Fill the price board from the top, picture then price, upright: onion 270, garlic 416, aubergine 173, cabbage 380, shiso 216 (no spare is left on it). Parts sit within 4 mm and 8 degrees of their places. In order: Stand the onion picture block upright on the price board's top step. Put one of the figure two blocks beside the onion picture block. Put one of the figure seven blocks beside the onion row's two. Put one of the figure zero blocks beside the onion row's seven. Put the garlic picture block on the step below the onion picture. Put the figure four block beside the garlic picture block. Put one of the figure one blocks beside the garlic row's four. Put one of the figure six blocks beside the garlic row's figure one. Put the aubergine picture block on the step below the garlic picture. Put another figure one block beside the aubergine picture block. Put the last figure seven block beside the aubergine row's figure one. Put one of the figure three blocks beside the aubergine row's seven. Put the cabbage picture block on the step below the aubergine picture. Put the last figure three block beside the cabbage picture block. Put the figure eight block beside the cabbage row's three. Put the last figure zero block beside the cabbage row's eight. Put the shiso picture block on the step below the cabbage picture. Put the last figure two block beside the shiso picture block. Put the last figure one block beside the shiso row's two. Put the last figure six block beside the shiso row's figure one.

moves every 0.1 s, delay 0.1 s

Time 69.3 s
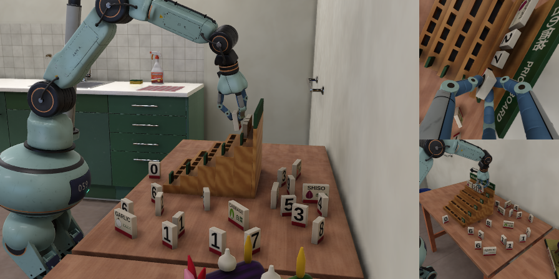C514 R531565594521595525597483483018t500478647i512508646m487507646e436484596

R508515499
R501509499500500499500
hold
R500500500
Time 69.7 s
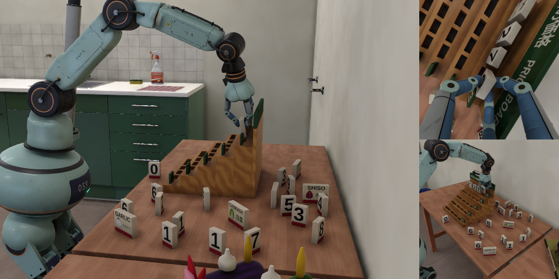C514 R533569594521594526597482484018t500478647i512508646m487507646e438486596

hold
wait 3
R500502500500498502500
R500504500500497503500
R500506500
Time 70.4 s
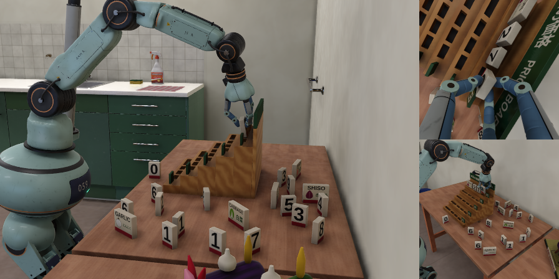C514 R533569594519595526598484486018t500478647i512508646m487507646e439487596

R500506500
R498505499
R497505498
R497504497
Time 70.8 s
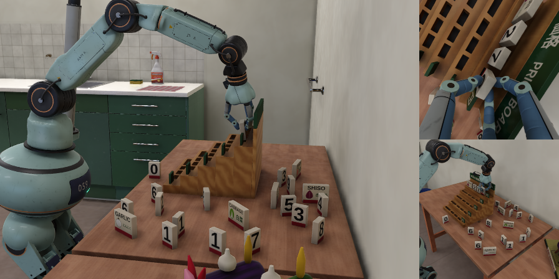C514 R532572594518595526598485487018t500478647i512508646m487507646e440488595

R498504498500500501500
R500505501498500503500
R503506503495500505500
R504506504494501505500
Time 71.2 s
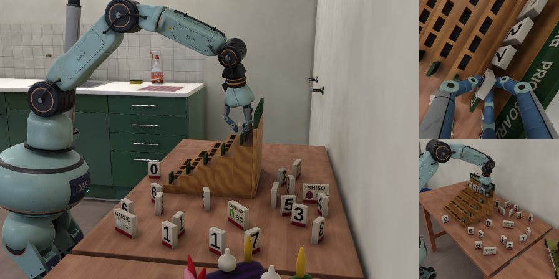C514 R532574593516596524598487487017t500478647i512508646m487507646e442489596

R503505504494501504500
R502503502496500503500
R501502501498500502500
hold
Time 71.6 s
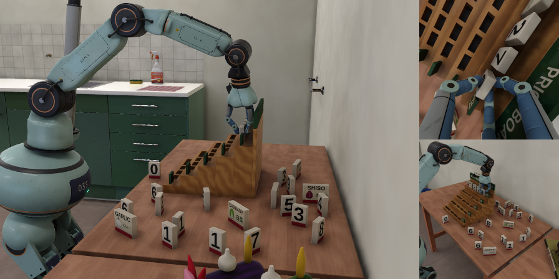C514 R533576594510598517599492487017t500478647i512508646m488507646e444492598

R500500500
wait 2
Rt500501500i501500501m500500501
Rt500499500i499500500m501500500
Rt500498500i502501500m498501500
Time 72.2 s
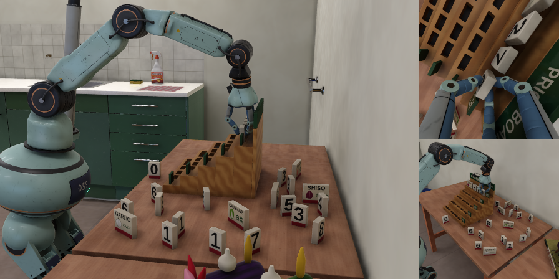C514 R533576594510598517599492487019t500478647i513508646m487508647e444492598

Rt500496499i503502499m496502499
Rt500490500i512506500m488507500
Rt500492499i512506500
R500500500t500497500m489506501
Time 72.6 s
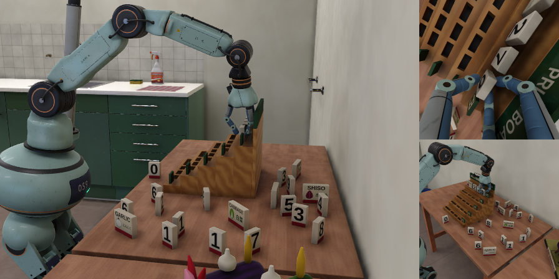C514 R533576595510598517599492486036t500469647i521513646m480510646e444492598

Ri505502501m492506501
Rm493506501
R501500499
R500499499m495506500
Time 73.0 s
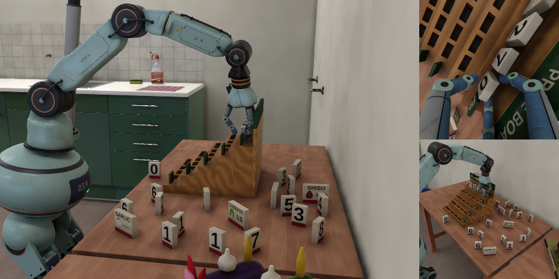C514 R533576595510598517599492486043t500470647i526515647m474513647e444492598

R500498499m496506500
R500494499m498505500
R501486499
R499481497500499501500m500504501
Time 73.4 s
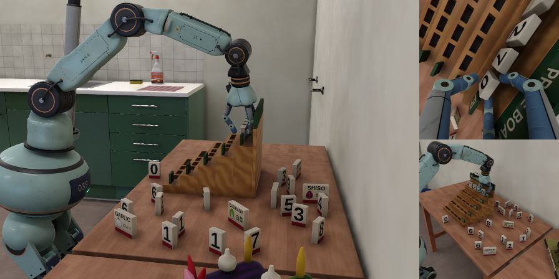C514 R532573595510598517599492486046t500470647i526515647m471515647e443491598

R496481494499497500500m501504501
R487486484498494500500m502502500
R475494472498491500500
R466501464498489500500m502497500
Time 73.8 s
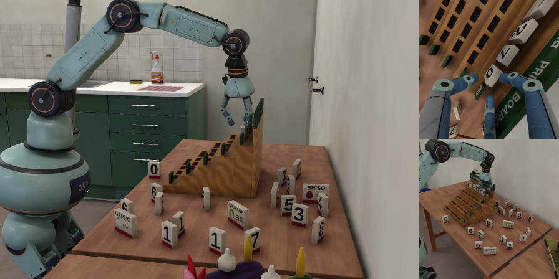C514 R526567588509598516600492494046t500470647i526515647m473519647e438486596

R463505462497488499500m502496500
R462508461496488500500
R462509461496488500500
R464511461497488500500
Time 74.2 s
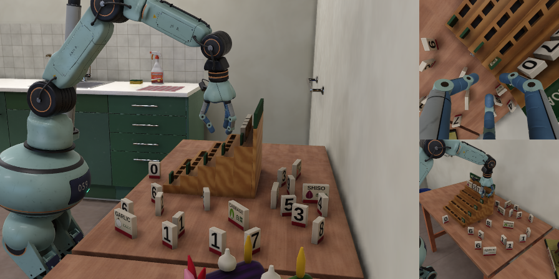C514 R510571571507599513599491513044t500470647i526515647m474515647e429479591

R463512461497488500500
R463514461496488501500
R464515462496488501500
R465517463497488501500
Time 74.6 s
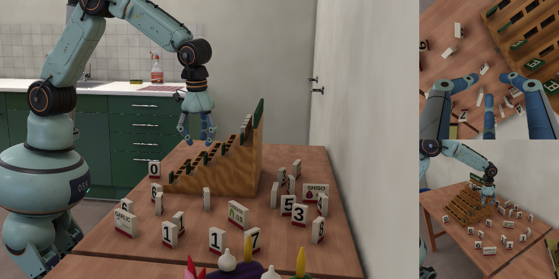C514 R494577554505599509595492531043t500470647i526515647m474515647e423476587

R465517463497488501500
R465518464497489501500
R464520463497489501500
R465522464497489501500
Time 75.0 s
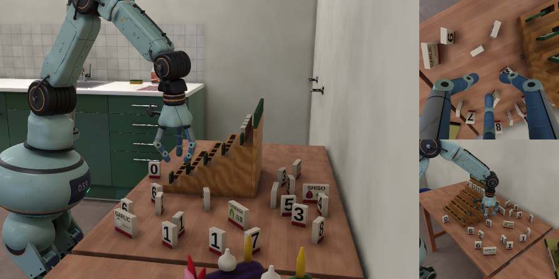C514 R478585538503600507588494547043t500470647i526515647m474515647e420476581

R466523464497489501500
R466523465497489501500
R466524464496489501500
R468524466497489501500
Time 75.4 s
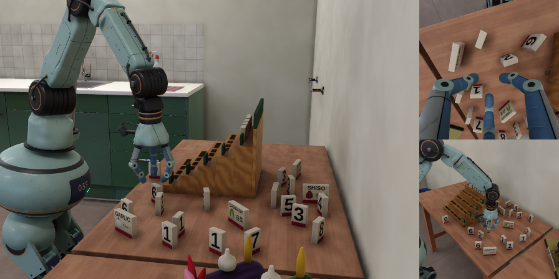C514 R463595522501600503579497561043t500470647i526515647m474515647e418479572

R471522470498490501500
R476518476498493501500
R483512483498495501500
R491507490
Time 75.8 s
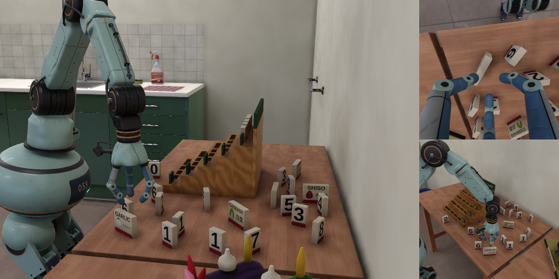C514 R452603512500600501571499570043t500470647i526515647m474515647e417482565

R497503496499499500500
hold
hold
hold
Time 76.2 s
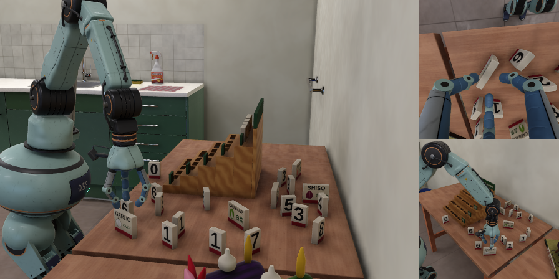C514 R452604511500600500571500571043t500470647i526515647m474515647e417483564

R500500500
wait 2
R500507500
R500515500499500501500
R500520500
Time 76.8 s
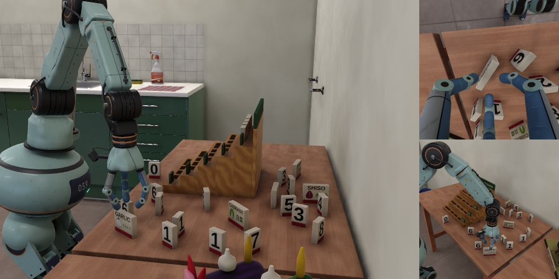C514 R451607510499600500571501571043t500470647i526515647m474515647e418484563

R500521500
R500518500
R500513500
R500507500
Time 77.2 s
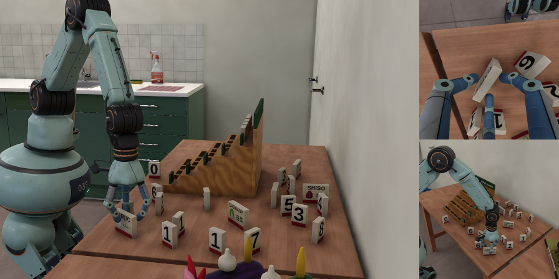C514 R452614510499600499571501571043t500470647i526515647m474515647e421488560

hold
hold
Rt500509500i491495500m509495500
Ri492495501m508495501
Ri491495500m509495500
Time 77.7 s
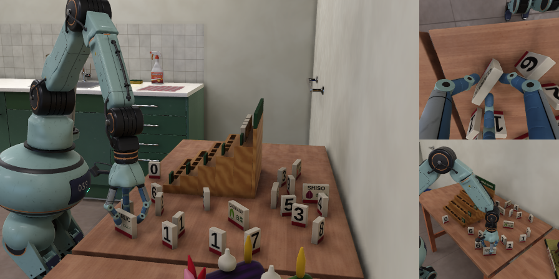C514 R452615510499600499571501571029t500478647i520511648m481511648e421488560

Ri493496499m507496499
hold
Rt500501499i496498499m504497499
Rt500502499i494497499m505496499
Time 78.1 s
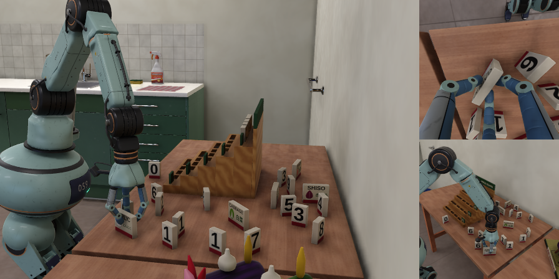C514 R452615510499600499571501571022t500478647i515509647m485509647e421488560

Rt500503498i493496498m507496498
Rt500504498i493495498m507495497
Rt500505498m507495497
Rt500506498i497496498m506495496
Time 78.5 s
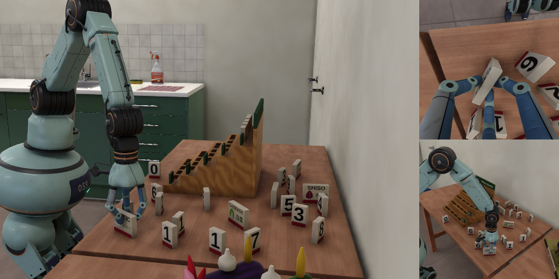C514 R452615510499600499571501571017t500478647i511507647m488507647e421488560

Rt500508498i499497498m505496496
R500498500
R500491500
R500482501
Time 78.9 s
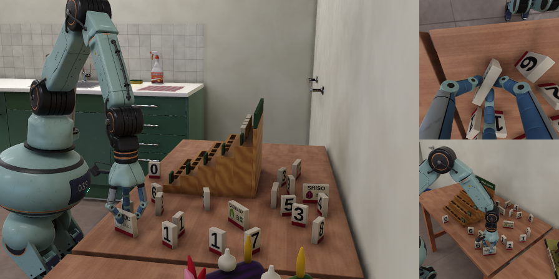C514 R452613510499600499571501571017t500479647i512507646m488508646e420487561

R501468507500502500500
R503458515501505500500
R507457525501507500500
R513462534501509500500
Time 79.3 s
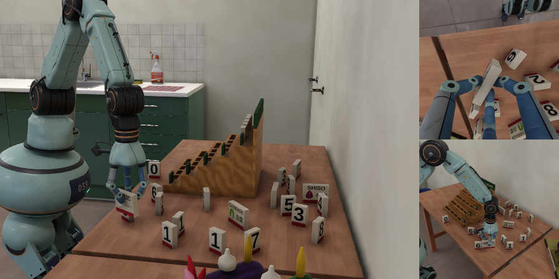C514 R453597517499600500575501566017t500479647i512507646m489508646e415478571

R520472541501510499500
R525479545501510499500
R527484547501510499500
R527487546501509498500
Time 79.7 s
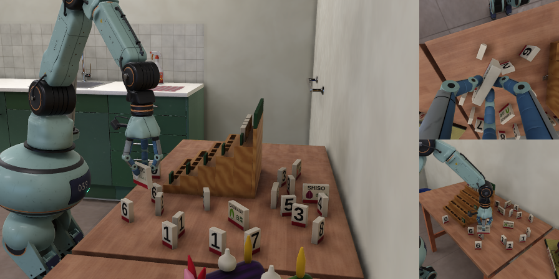C514 R465587538501600500585499553017t500479647i512507646m489508646e413472583

R527489547501509498500
R528490547502510498500
R528491547502510498500
R529491548501510498500
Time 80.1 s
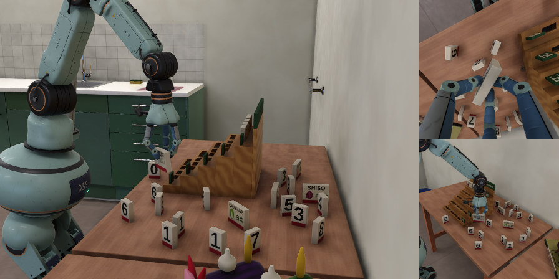C514 R475583556503600501591497541017t500479647i512507646m489508646e413469592

R529491548501510498500
R528492548502510498500
R528492547502510498500
R528493547502509498500
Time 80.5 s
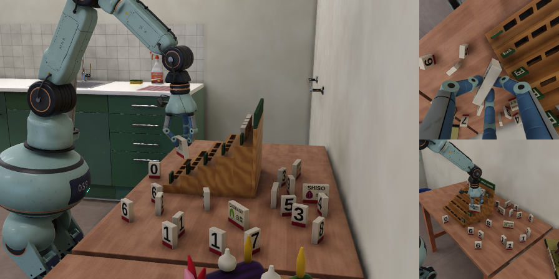C514 R488579577506600501596494527017t500479647i512507646m489508646e415469598

R529494548502509498500
R529494548502510498500
R528494546502510498500
R528494547502510498500
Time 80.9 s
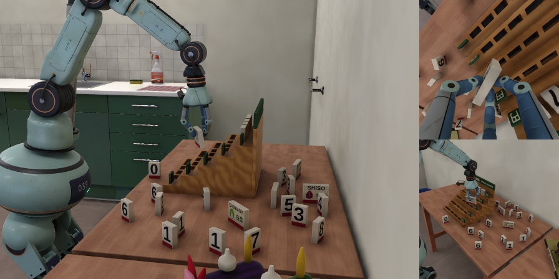C514 R500576597509600502599491513017t500479647i512507646m489508646e420471604

R528494548502510499500
R528494548502509498500
R528496547502509498500
R528496547502510498500
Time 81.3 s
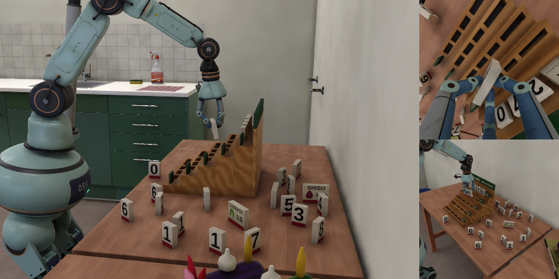C514 R513574618511599502599489498017t500479647i512507646m489508646e427476610

R528497547502510498500
R527498546502509498500
R523502539502508498500
R518505530502506499500
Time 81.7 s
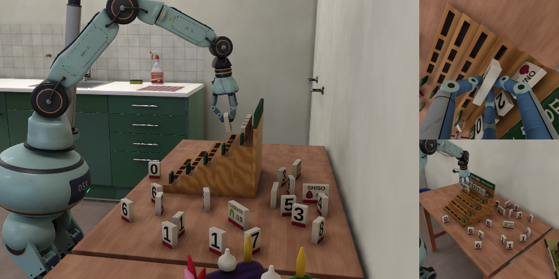C514 R525573637514599503598487484017t500479647i512507646m489508646e436483618

R509509516501503499500
R503512506
R501508501
R500503500
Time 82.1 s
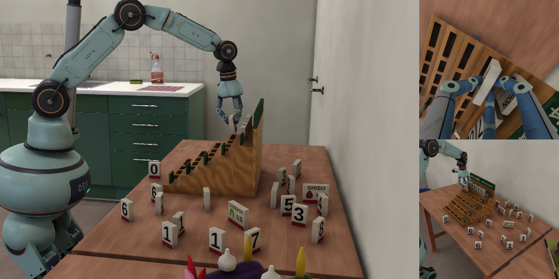C514 R527577642515599503597486481017t500479647i512507646m489508646e439486621

hold
hold
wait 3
R500501499502502502500
R501502499503503503500
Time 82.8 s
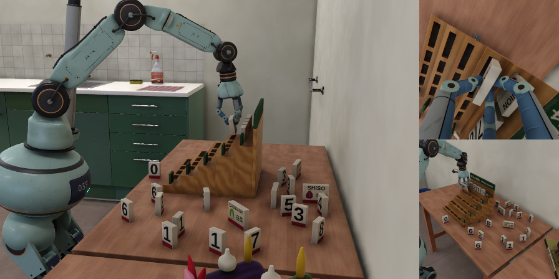C514 R527577642514599504597487480017t500479647i512507646m489508646e439486620

R501503499503503504500
R501503500503502504500
R500504499502502502500
R500506499
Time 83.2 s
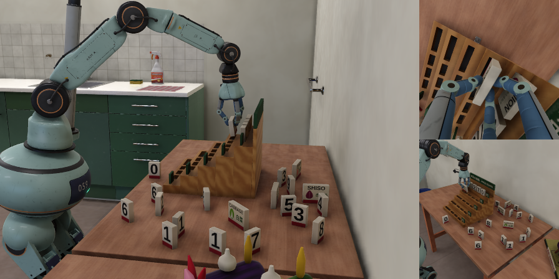C514 R527579642509599507597493476017t500479647i512507646m489508646e441488620

R498505499
R497505498
R497504497
R498504498500500501500
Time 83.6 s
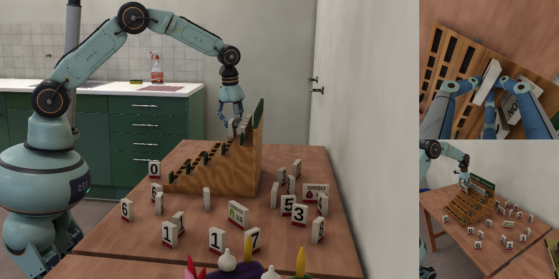C514 R526581641510599508597493475017t500479647i512507646m489508646e441488619

R500505500499500503500
R503506501498500505500
R505506502497500507500
R505506502498500507500
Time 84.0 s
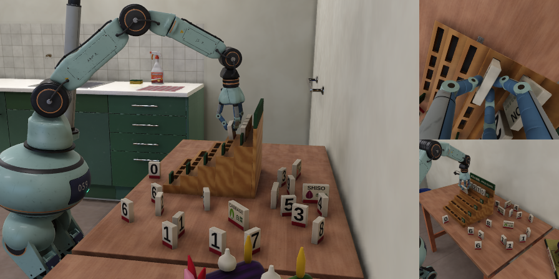C514 R527583641504600506597497475017t500479647i512507646m489508646e445493621

R503504501499500505500
R501502500
hold
hold
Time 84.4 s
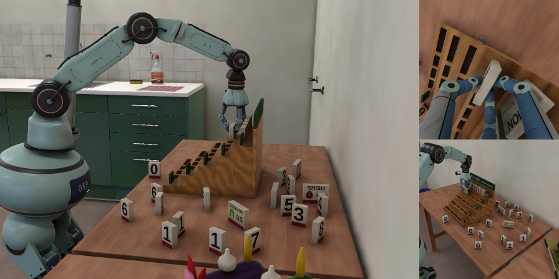C514 R528585641498600504597503475017t500479647i512507646m489508646e448496621

Rt500500499i501500501m499500501
Rt500501500i499500500m500500501
Rt500498500i502501500m498501500
Rt500496500i504502499m497502499
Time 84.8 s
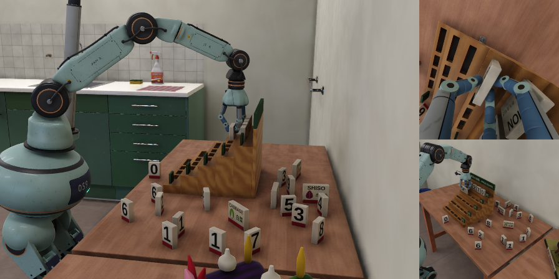C514 R528585641498600504597503475019t500478647i513508647m488509646e448496621

Rt500490500i513507500m488506500
Rt500488499i514508500m484507500
Rt500494500m487505501
hold
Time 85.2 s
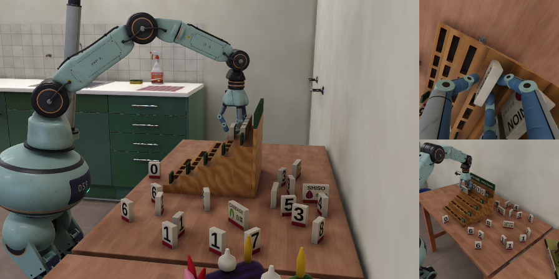C514 R528585641498600504597503475042t500467647i524514646m477515646e448496621

hold
hold
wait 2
R500499500
R499498500
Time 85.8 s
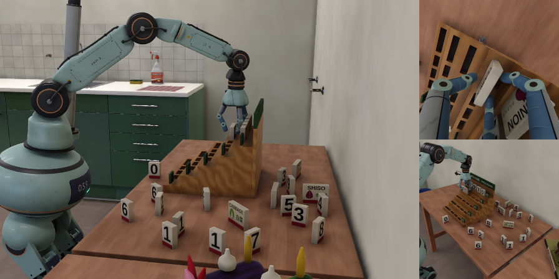C514 R528585641498600504597503475048t500468647i528516646m472516647e448496621

R499494500
R500487500
R501477498
R501468493500499499500
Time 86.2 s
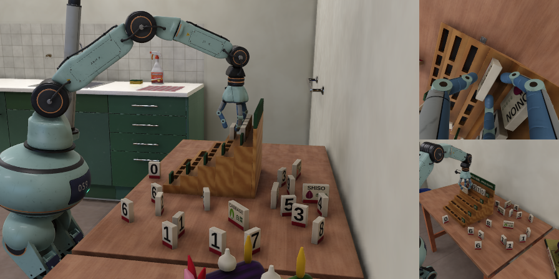C514 R528579641498600504597503475048t500468647i528516646m472516647e446495621

R504462484500497498500
R510460474500496497500
R516462467500495496500
R519464464500495495500
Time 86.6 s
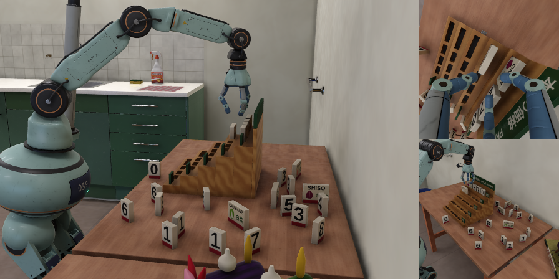C514 R532562631503600504598498481048t500468647i528516646m472516647e444491616

R517469465500495495500
R516472467499495495500
R513478473499496496500
R510485480499497497500
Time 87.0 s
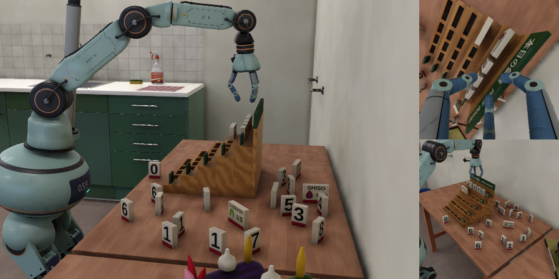C514 R538550617509599504599491488048t500468647i528516646m472516647e446493611

R506492488
hold
hold
hold
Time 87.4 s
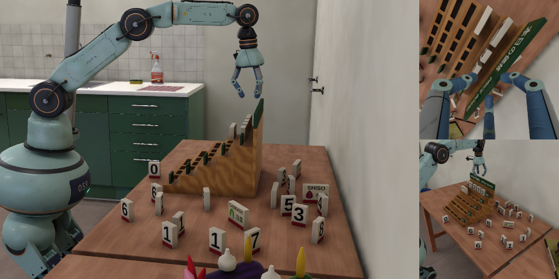C514 R540548614510599504599490489048t500468647i528516646m472516647e447494610

hold
B503498500
B511492500
B521485500
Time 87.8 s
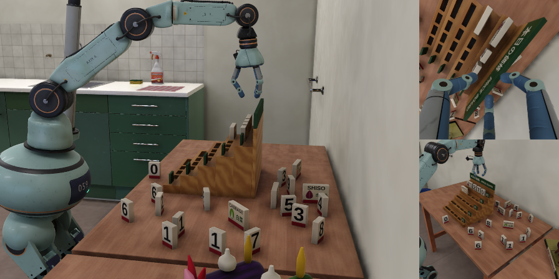C514 R540547613511599504599490489048t500468647i528516646m472516647e448494608

B532477500
B540472500
B544469501
B544468501
